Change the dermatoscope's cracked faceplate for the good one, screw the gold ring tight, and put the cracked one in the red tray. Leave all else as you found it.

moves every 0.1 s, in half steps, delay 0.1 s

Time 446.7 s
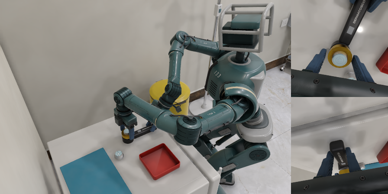C538 R498723464450582472549500413029e539651549 L472716451500600500570500428062e530663404

L500500500500388500500
L500500500500386500500e503492501
L500500500499386503500
L500500500499388503500e503490501
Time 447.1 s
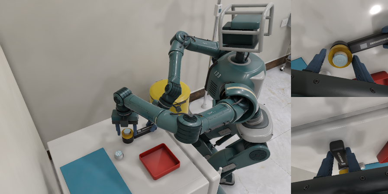C538 R498723464450582472549500413029e539651549 L472716451500600500600500504062e531661404

L500500500500386500500
L501500502502386499500
L500500500500388500500e502488503
L500500500501388502500
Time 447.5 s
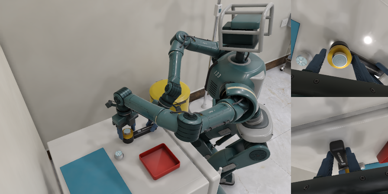C538 R498723464450582472549500413029e539651549 L472716451500600500563500578062e531660404

L500500500501388502500
L500500500500386500500
L500500500500386500500e500484507
L500500500500388500500
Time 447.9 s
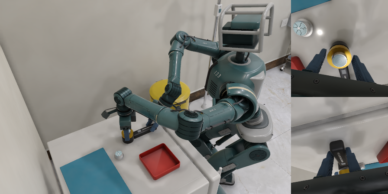C538 R498723464450582472549500413029e539651549 L472716452500600500484500599062e531658405

L500500500500388500500
L500500500500388500500
L500500500500386500500
L500500500500388500500
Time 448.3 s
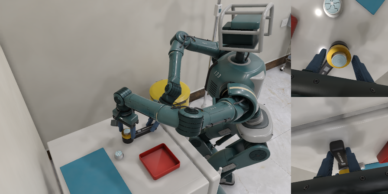C538 R498723464450582472549500413029e539651549 L472716451500600500416500554062e532655406

L500500500500388500500
L500500500500388500500
L500500500500396500480
L500500500500434500500
